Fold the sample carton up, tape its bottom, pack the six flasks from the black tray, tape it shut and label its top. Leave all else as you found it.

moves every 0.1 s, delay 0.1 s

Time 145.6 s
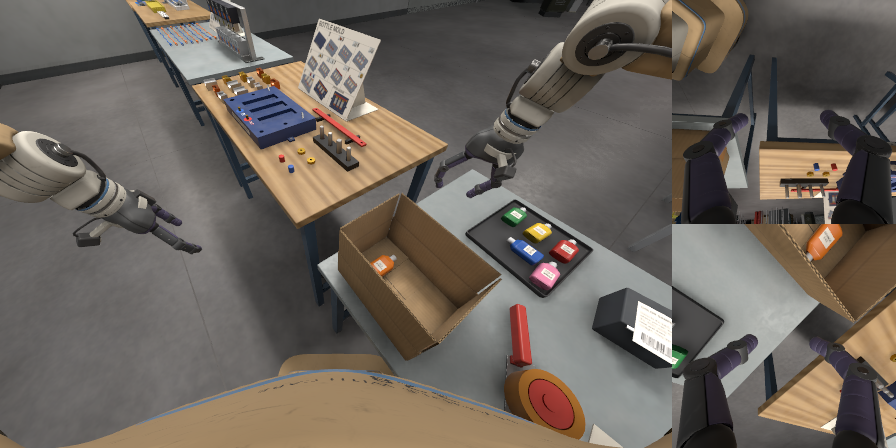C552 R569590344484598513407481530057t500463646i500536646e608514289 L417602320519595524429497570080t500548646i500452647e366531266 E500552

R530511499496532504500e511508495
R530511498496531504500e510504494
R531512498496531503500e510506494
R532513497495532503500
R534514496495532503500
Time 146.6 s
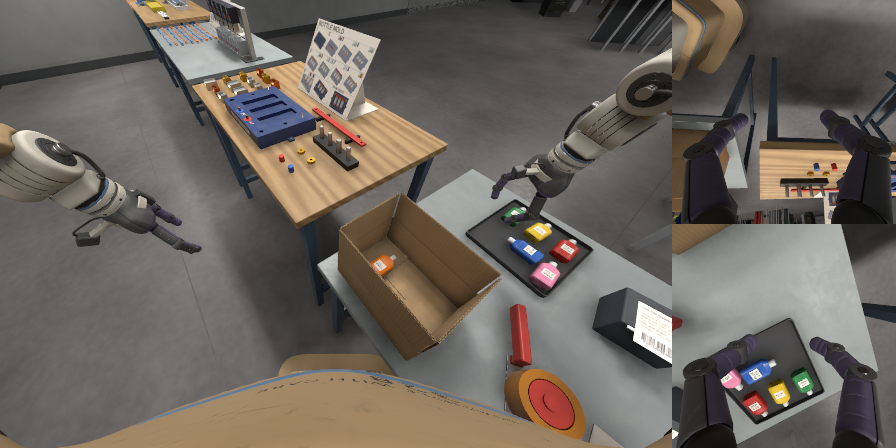C552 R604605343488598512497487599057t500463646i500536646e621525282 L416602320519595524429497570080t500548646i500452647e366531266 E500552

R538516490496532500500
R539516489496532500500
R539515488496531500500
R540516488496532500500e501509502
R540516488496532499500e496510505
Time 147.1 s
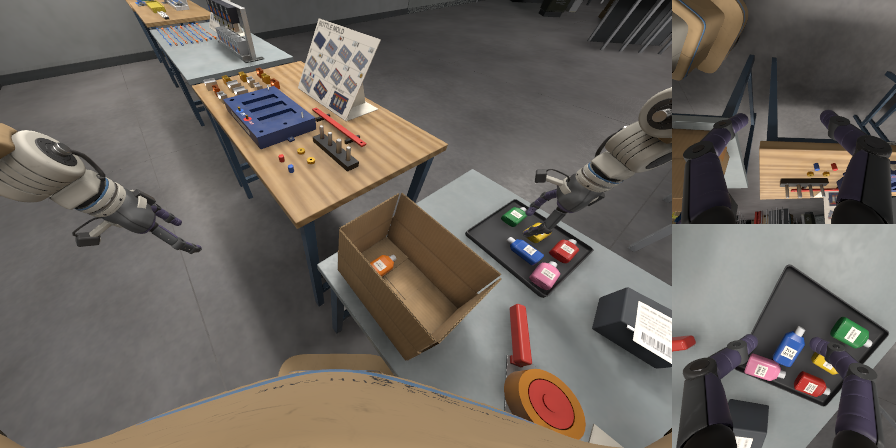C552 R626614338493599510554496584057t500463646i500536646e625532279 L416602320519595524429497570080t500548646i500452647e366531266 E500552

R537514489496529499500e493511509
R523509491498519499500e494509507
Re498503502
R500498498
hold
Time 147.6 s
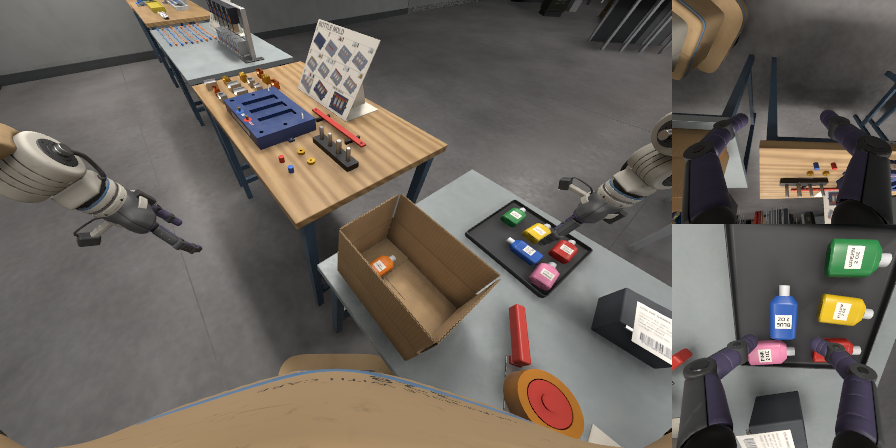C552 R641622334496600507584499555057t500463646i500536646e624537281 L416603320519595524429496570080t500548646i500452647e365532266 E500552

hold
R499498499500500500500
hold
R498508499
R498526500
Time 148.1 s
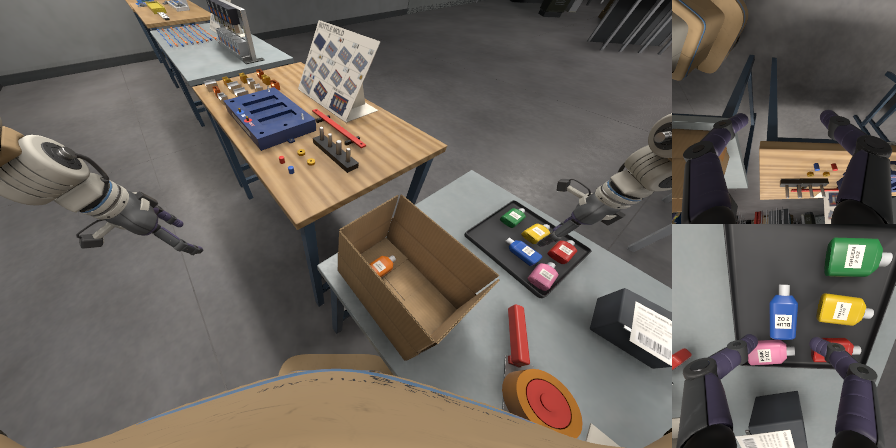C552 R641623334497600507583499555057t500463646i500536646e623538282 L416604320519595524429497570080t500548646i500452647e366532266 E500552

R499536501499500500500
R499536501
R499531500500499500500
R499524498
R499515498501500500500
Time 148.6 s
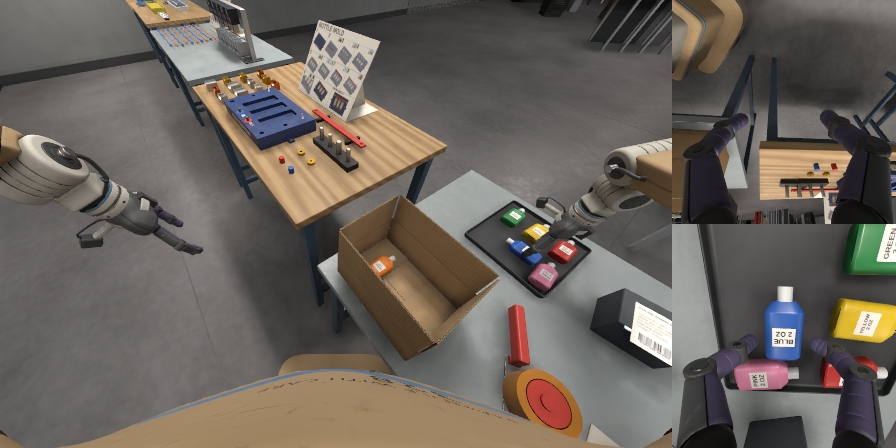C552 R640640335496600505583501555057t500463646i500536646e616549287 L416604320519595524429497570080t500548646i500452647e366532266 E500552

R499508498
R499503499t500505500i500495500
hold
hold
Rt500504500i500496500
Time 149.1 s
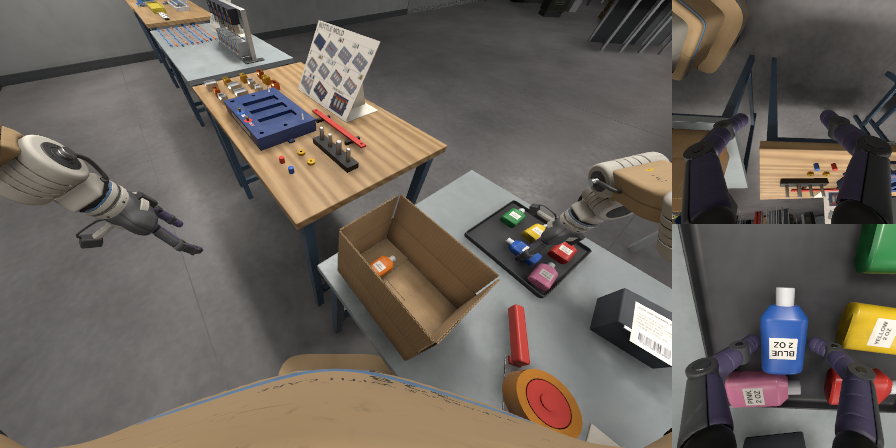C552 R640645335496600505583500556050t500466646i500533646e614553288 L416603320519595524429497570080t500548646i500452647e366532266 E500552

Rt500504500i500496500
Rt500504500i500496500
Rt500500501i500499500
Rt500505499i500492498
Rt500510497i500484496
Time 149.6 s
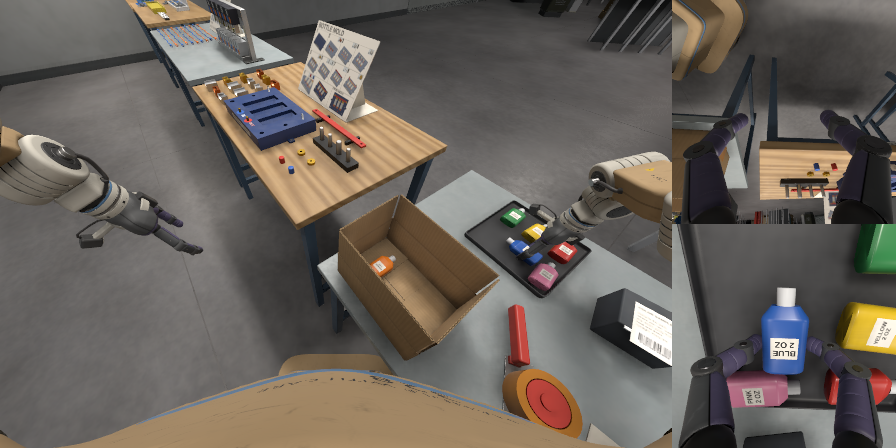C552 R640645335496600506583500556043t500470646i500530646e614553288 L416604320519595524429497570080t500548646i500452647e366532266 E500552

Rt500513496i500480495
Ri500481495
Rt500513497i500480495
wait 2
R498488497
R497468497500499500500
R487455495500494500500
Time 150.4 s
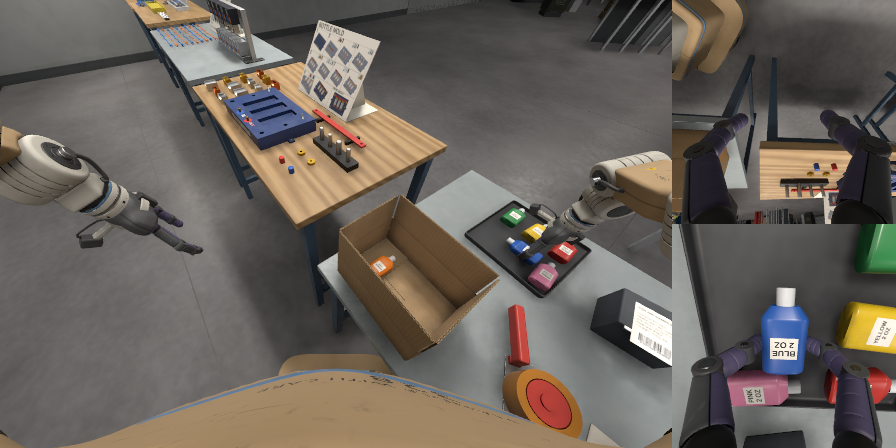C552 R640643335496600505583500555040t500471646i500528646e615552287 L416604320519595524429497570080t500548646i500452647e366532266 E500552

R470452490500487500500e528464476
R457455487500481501500e522469479
R450457485499478501500e512471486
R447460486499477500500e502470494
R446461485499476501500e496467499
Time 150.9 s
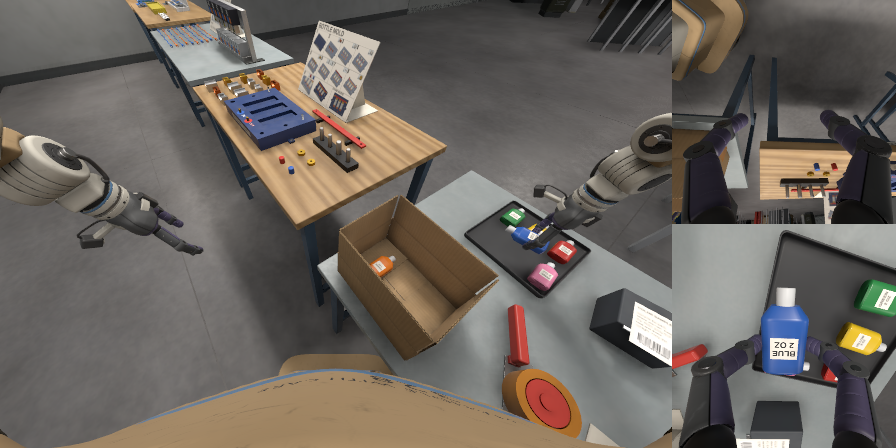C552 R624620331495600505567499575040t500471646i500528646e628535276 L416604320519595524429497570080t500548646i500452647e365532266 E500552

R447461484498476501500e492468502
R447461485499476501500e488471506
R447461485499476501500e483468508
R446460485498476501500e478464509
R459470488498482501500e480470507
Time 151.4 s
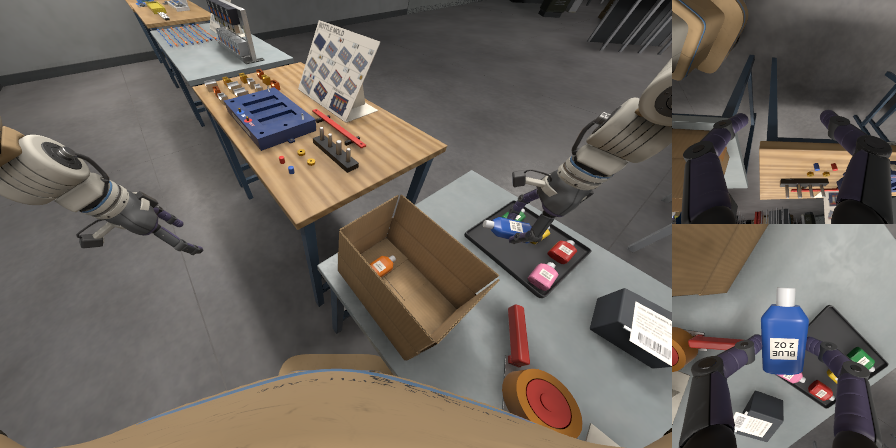C552 R596599324494600503528499596040t500471646i500528646e624518275 L416604320519595524429497570080t500548646i500452647e366532266 E500552

R480485493499491501500
hold
hold
hold
R474497492499489500500
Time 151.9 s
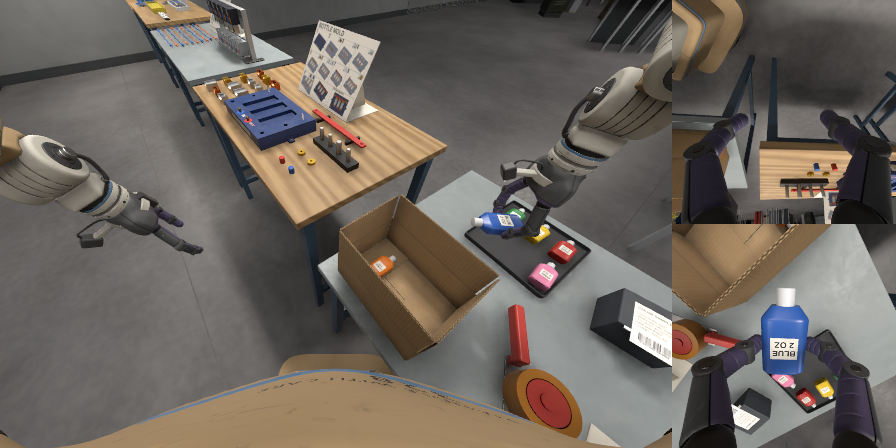C552 R585592321493600501511500599040t500471646i500528646e620510277 L416604320519595524429497570080t500548646i500452647e366532266 E500552

R448495486499477500500
R438494484500473500500e468487521
R439494484500473501500e464487520
R438495483500472501500e459489521
R440499483500473501500e457493521
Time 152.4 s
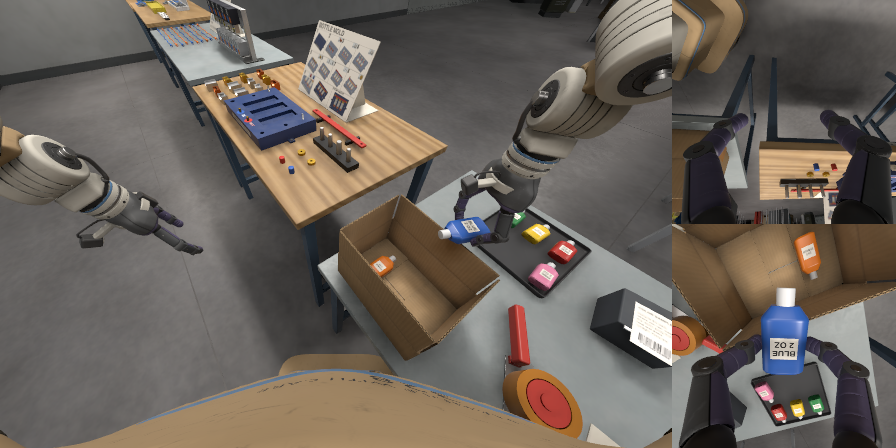C552 R562590315494600498475500597040t500471646i500528646e608505284 L417604320519595524429497570080t500548646i500452647e366532266 E500552

R453517487500478501500
R469538491500485501500
R485552495500493501500
R496560497
R501562498e492540516
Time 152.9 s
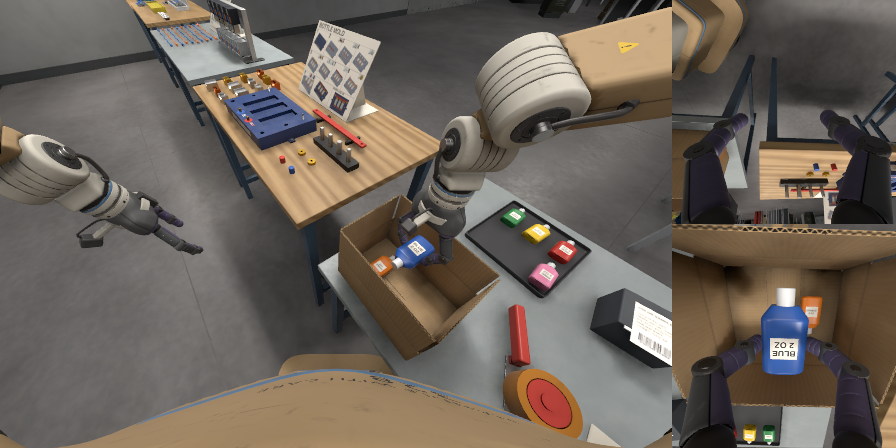C552 R540607309495600495444501583040t500471646i500528646e590515298 L417604320519595524429497570080t500548646i500452647e366532266 E500552

R502562499e492542514
R501560499501500501500e493542511
R502557499e495546508
R502542499e499541503
R502525499
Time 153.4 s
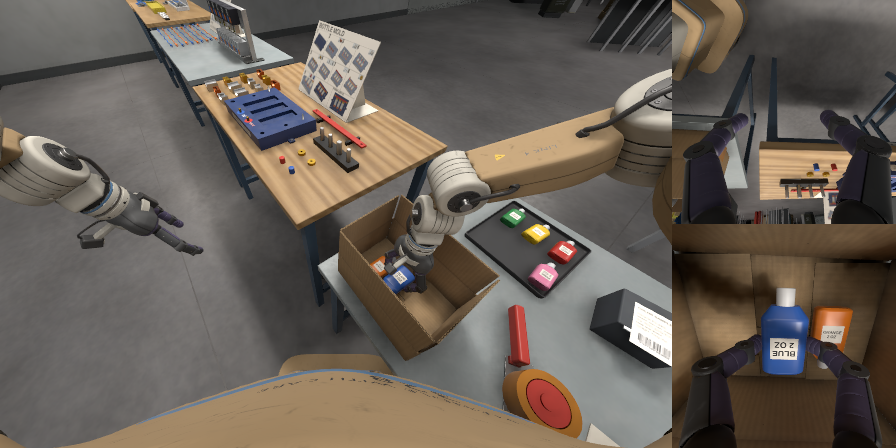C552 R540637309494600495444501583040t500471646i500528646e586534303 L417604320519595524429497570080t500548646i500452647e366532266 E500552

R503513499
R502504499t500510497i500485496
Rt500504499i500495499
Rt500499500i500501500
Rt500497500i500504500
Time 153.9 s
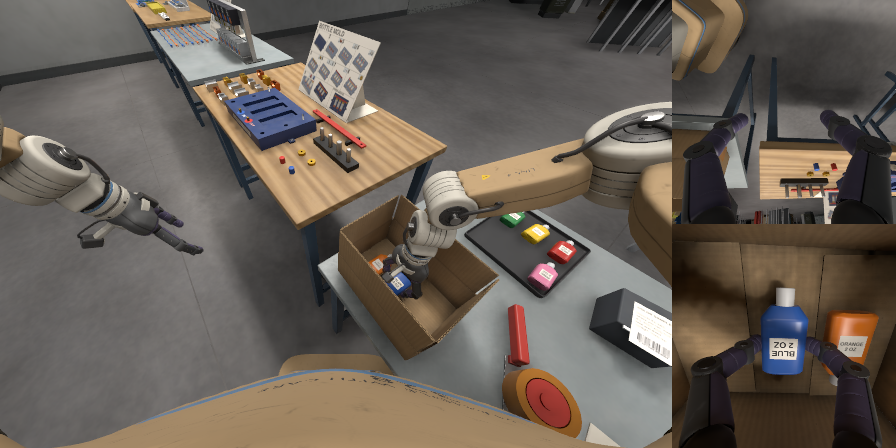C552 R540644309493600497444499583041t500470646i500528646e587541303 L417604320519595524429497570080t500548646i500452647e366532267 E500552

Rt500495500i500505500
Rt500495500i500506500
Rt500497500i500504500
Ri500502500
hold
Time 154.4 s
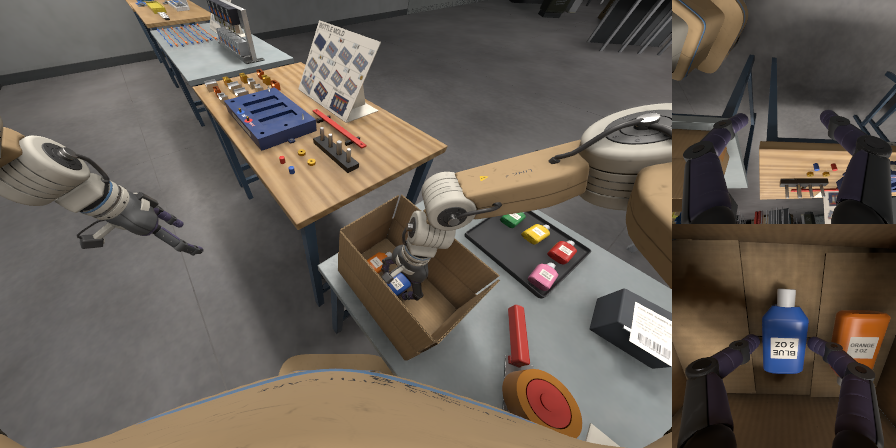C552 R540644309494600496444500583054t500464646i500535646e586541303 L417604320519595524429497570080t500548646i500452647e366532266 E500552

hold
R501496499
R501482499
R501465499
R500447499
R501436499e507455492
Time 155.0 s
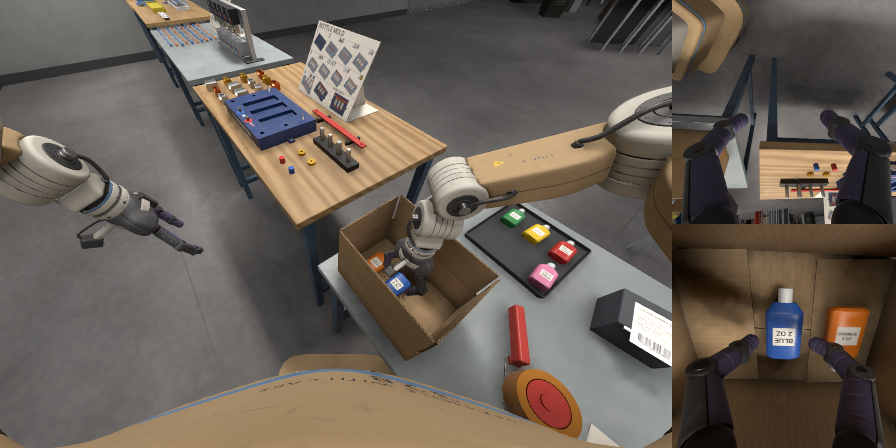C552 R540634309494600496444500583054t500464646i500535646e588536303 L417604320519595524429497570080t500548646i500452647e366532266 E500552

R501431499
R502432499t500498500i500502500
R508431500
R517437500
R538463502499499499500e528479478
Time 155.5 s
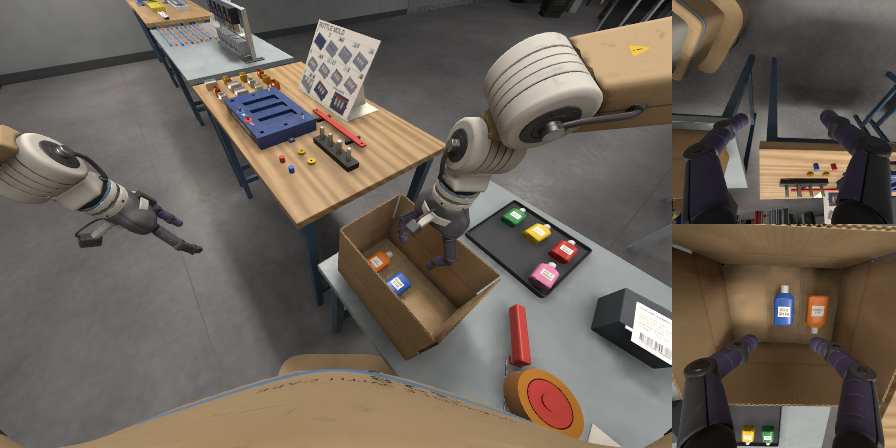C552 R543594310494600497444499583057t500463646i500537646e596508293 L417603320519595524429497570080t500548646i500452647e366532266 E500552

R559487505499498499500e539492476
R569499506499497500500e541497472
R571503506499497500500e538502472
R569504505e533507475
R567507505500498499500e528511478
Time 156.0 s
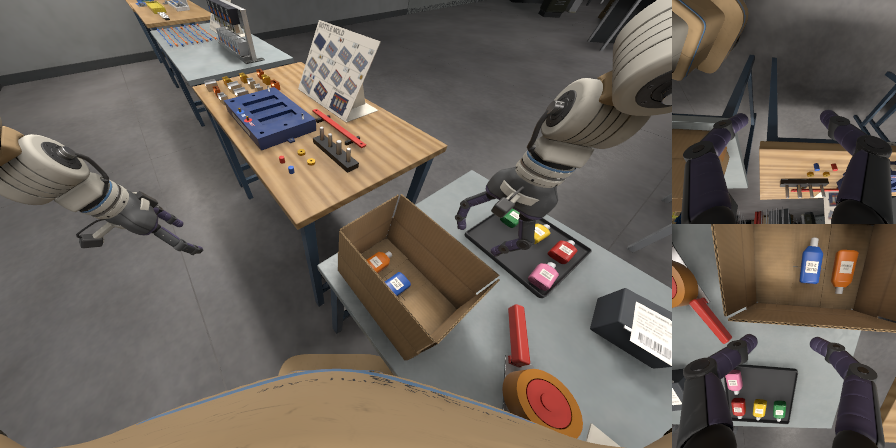C552 R574593313493600495441500581058t500463646i500537646e614507281 L416603320519595524429497570080t500548646i500452647e366532266 E500552

R566515505e524515482
R566523506500498499500e520521488
R564529506501497499500
R561532505501498498500
R561533504501498498500
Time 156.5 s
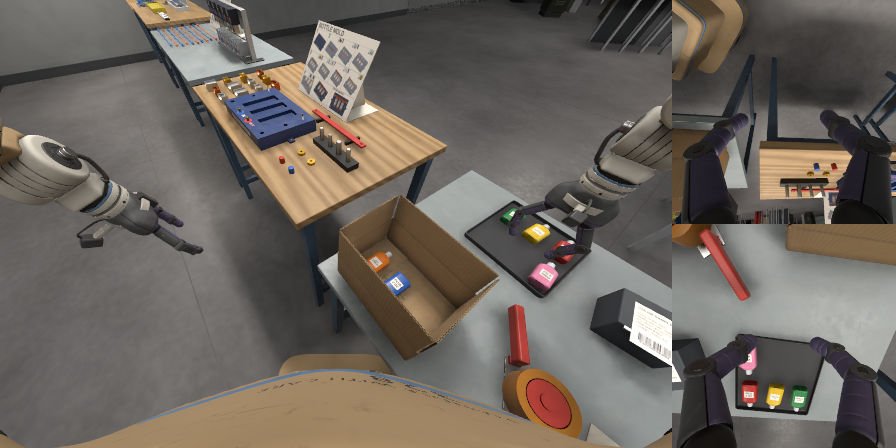C552 R608604316493600495437499578058t500462646i500537646e627516271 L416604320519595524429497570080t500548646i500452647e366532266 E500552

R561533505501498498500e504525505
R560532505501498498500e500528510
R556530505e495529515
R535519503501499498500
R511505500
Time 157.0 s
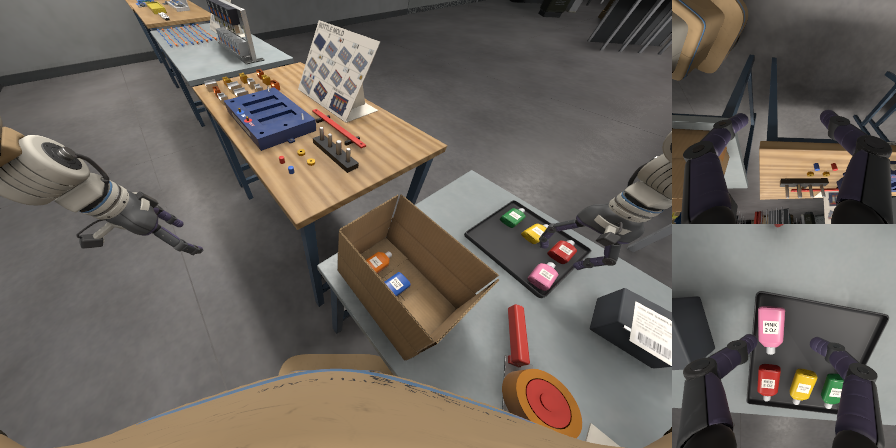C552 R639622319493600495435500576058t500462646i500537646e629530274 L416604320519595524429496570080t500548646i500452647e365532266 E500552

hold
hold
R499499500500500500500
hold
R501511497e499511502 Le500504501
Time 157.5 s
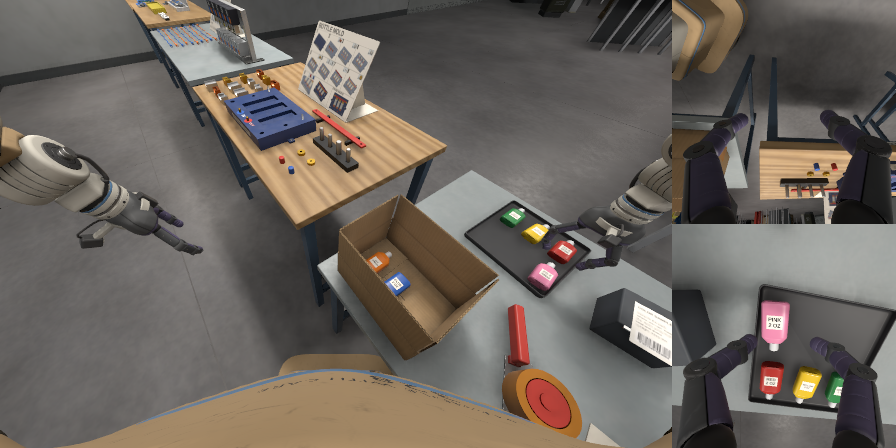C552 R640622320494600495435500576058t500462646i500537646e629532275 L416604320519595524429497570080t500548646i500452647e366532266 E500552

R504531493500501500500e501524502
R505541492500502500500e500530504
R504536495e496525504
R500528498e494519505
R496516502e494513508
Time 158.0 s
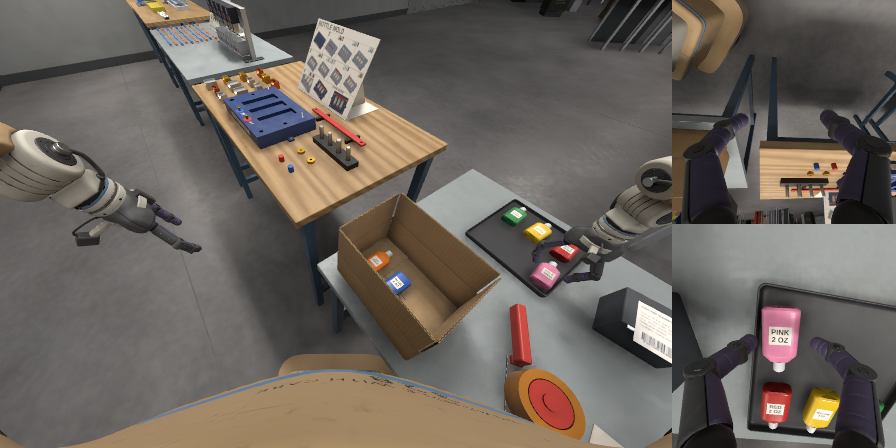C552 R642639317494600495436500577058t500462646i500537646e628542276 L416602320519595524429496570080t500548646i500452647e365531266 E500552

R494509504
R495507505
R497505503
R498503501
R499501499t500505500i500495500
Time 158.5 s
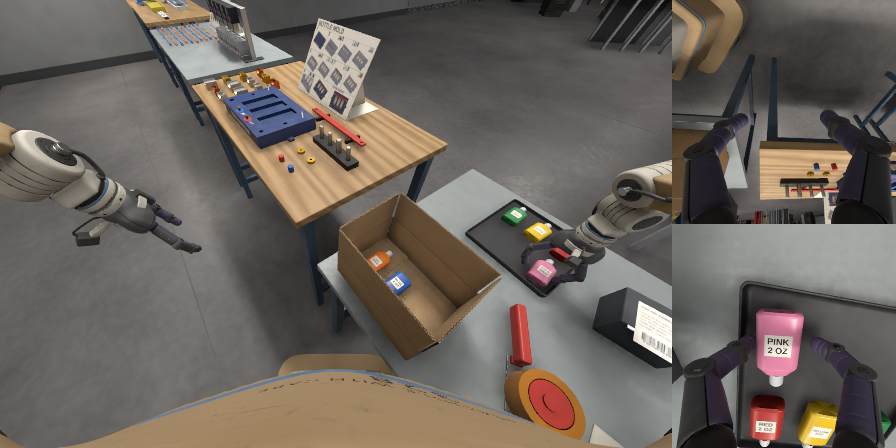C552 R640643319494600495436500577058t500462646i500537646e625545279 L416602320519595524429497570080t500548646i500452647e366531266 E500552

hold
Rt500505500i500495500
Rt500505500i500495500
Rt500505500i500495500
Rt500505500i500495500
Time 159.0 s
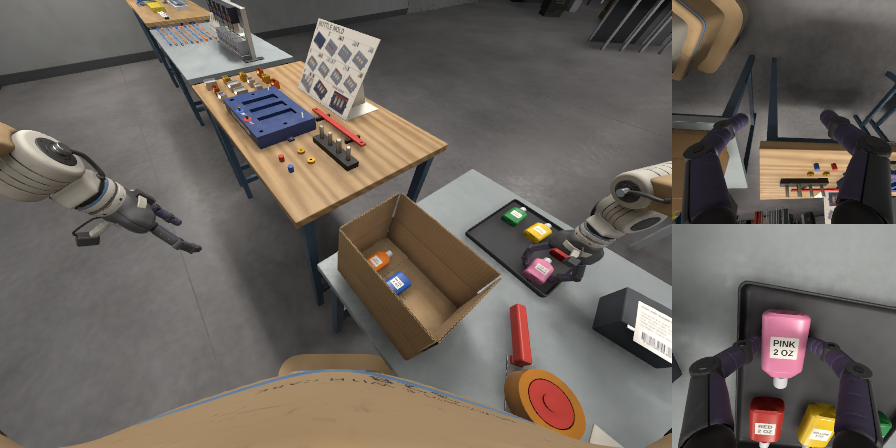C552 R640643320494600495436500577045t500469646i500531646e625546279 L416602320519595524429497570080t500548646i500452647e366531266 E500552

Rt500502499i500496499
Rt500507498i500489497
Rt500512497i500481495
Rt500513497i500481495
Rt500514496i500480494
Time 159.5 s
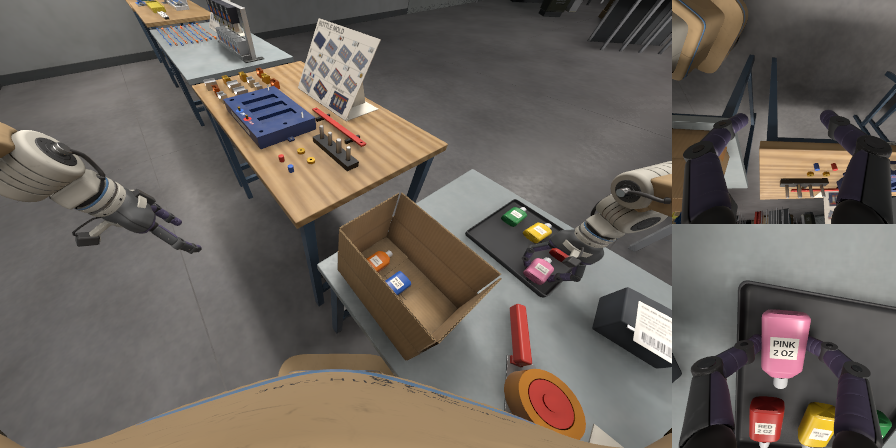C552 R640643320494600495436500577040t500471646i500528646e625546279 L416602320519595524429497570080t500548646i500452647e366531266 E500552

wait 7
R498498499
hold
hold
R499498498
hold
R499495499
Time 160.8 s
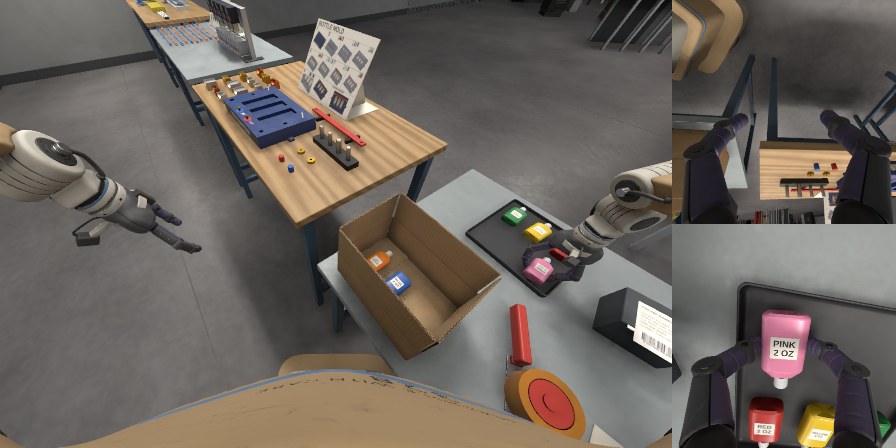C552 R640643320494600495436500577040t500471646i500528646e626545278 L416602320519595524429497570080t500548646i500452647e366531266 E500552

R499480499
R496463497
R484456494
R472455492500501500500
R463456490e509478485
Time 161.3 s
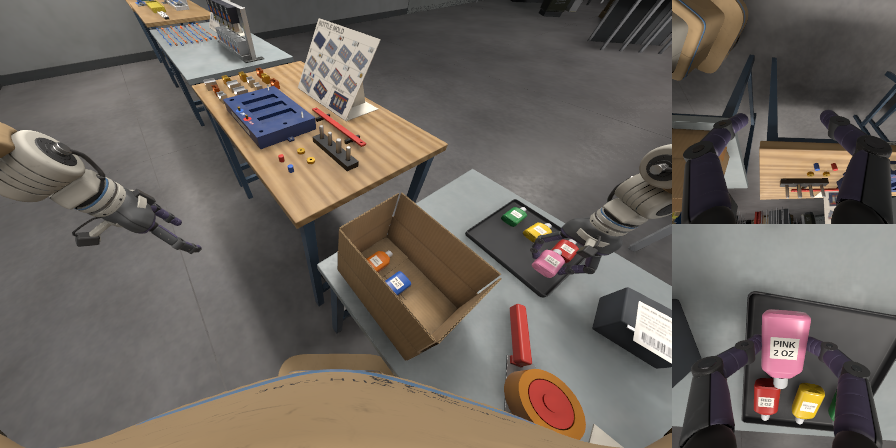C552 R636629318495600496436500577040t500471646i500528646e629538274 L416602320519595524429497570080t500548646i500452647e365531266 E500552

R457458488499501501500e504477490
R454460487499502501500e500475494
R454460487e497473497
R454459487499501501500e493470500
R455460487499501501500e489468503
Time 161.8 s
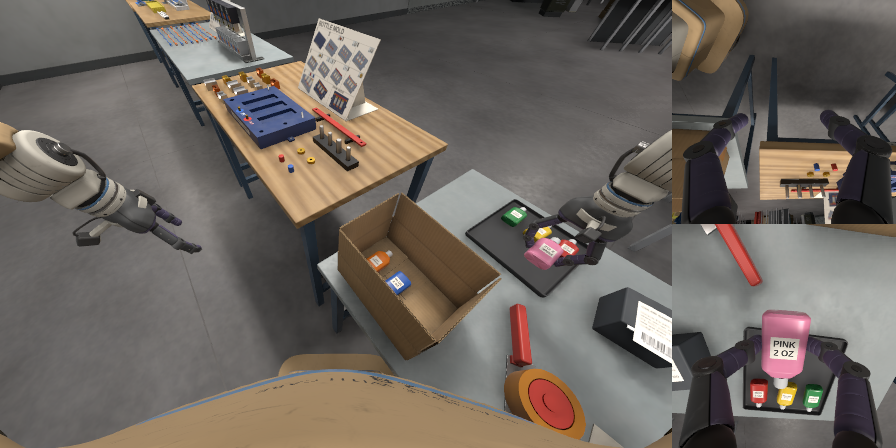C552 R613607313495600497438499579040t500471646i500528646e633525266 L416602320519595524429497570080t500548646i500452647e366531266 E500552

R455460487499502501500e486467504
R458462487e484467504
R474476491498501501500
hold
hold
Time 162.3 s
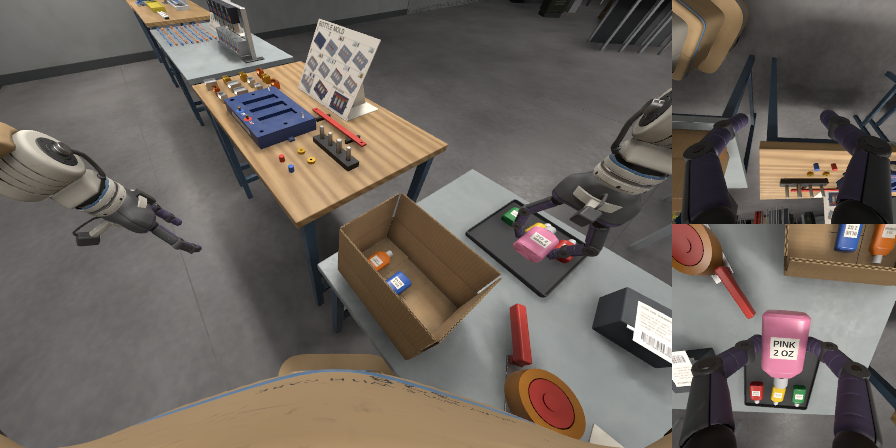C552 R595590308495600496440500580040t500471646i500528646e627510267 L417602320519595524429497570080t500548646i500452647e366531266 E500552

hold
R499499498
hold
R486497495
R462496490500501500500
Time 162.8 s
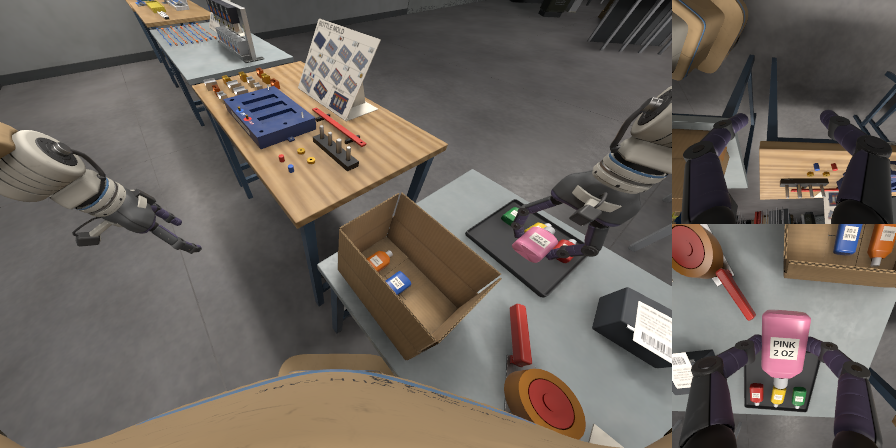C552 R594590308494600496440500580040t500471646i500528646e627510267 L416602320519595524429497570080t500548646i500452647e366531266 E500552

R445495486500502500500
R439494483e473484522
R439494483500502501500e467482523
R438494483500502501500
R447506485
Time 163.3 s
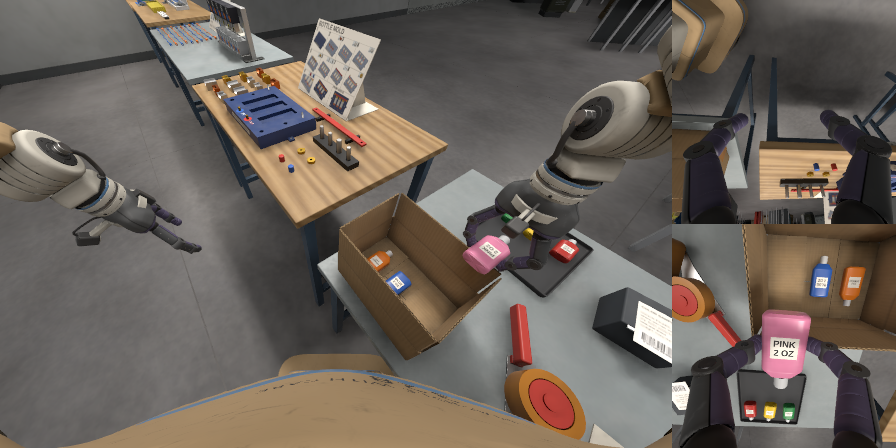C552 R564588300495600496443500582040t500471646i500528646e616503276 L417602320519595524429497570080t500548646i500452647e366531266 E500552

R459526488499501501500
R473545492
R489555496500501502500e484534527
R499560498e491541523
R501561499e493544520
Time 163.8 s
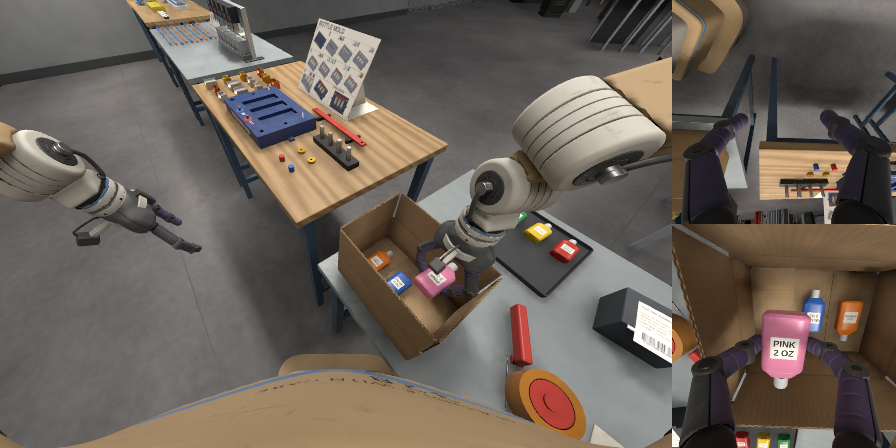C552 R549608296495600495444501583040t500471646i500528646e600510292 L417602320519595524429497570080t500548646i500452647e366531266 E500552

R501562499
R501559500
R502549499e500548506 Le501500502
R502534499e502536502
R502519499
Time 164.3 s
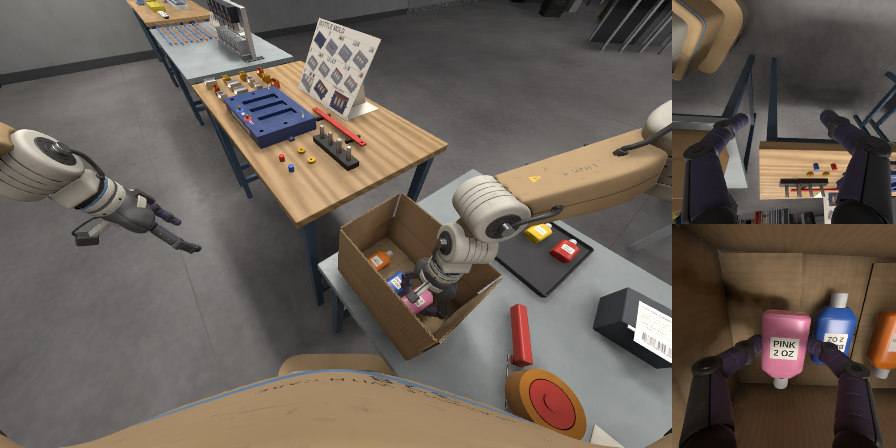C552 R548638296494600495444501583040t500471646i500528646e596535300 L417602320519595524429497570080t500548646i500452647e366531266 E500552

hold
Rt500507499i500490498
R501499499501500500500t500501500i500499500
Rt500498500i500502500
Rt500496500i500504500
